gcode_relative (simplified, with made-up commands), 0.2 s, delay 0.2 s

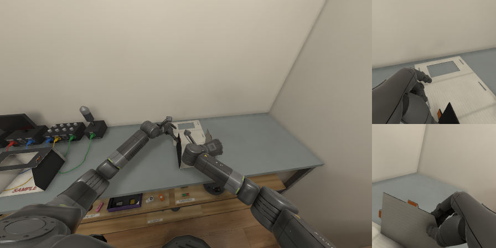R 547 0 925, 54 -7 -84, 47 -80 37, 0, tips 16 41 124, 22 54 125, 5 51 125, -12 47 121, -28 49 109. L 599 238 914, 24 -54 -81, -91 -42 1, 72, tips 15 12 123, 15 -105 124, 6 -44 74, -10 -40 66, -21 -39 59. Base. Camera 75 25 1466, 74 21 -64, 27 -96 0

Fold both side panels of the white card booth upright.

T2 G91 G1 X6.8 Y-14.4 Z-20.5 A-0.6 B-2.3 C0.4 S71.4
